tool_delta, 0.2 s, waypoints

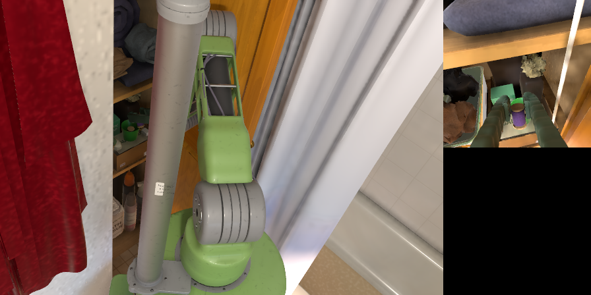R -108 1101 1201, -50 61 61, 77 -1 64, 25. Camera 1930, 13 70 70, 98 -18 0

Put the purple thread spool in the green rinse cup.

R497506544499500497490
